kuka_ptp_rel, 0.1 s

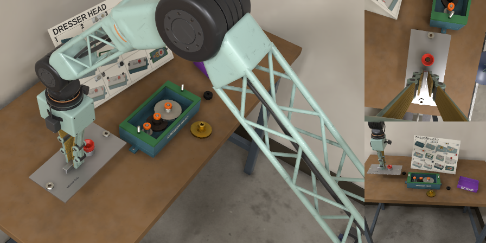R joints -2 47 90 -1 43 -89, 889 24 112, -1 -1 -100, -100 -2 1, 15. Torso joints 148. Camera 202 599 1249, 35 -57 -74, -81 -58 7

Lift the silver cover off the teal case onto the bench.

PTP_REL {A1 -0.56, A2 0.76, A3 -0.24, A4 0.00, A5 -0.52, A6 0.56}
GRIP(0.0)
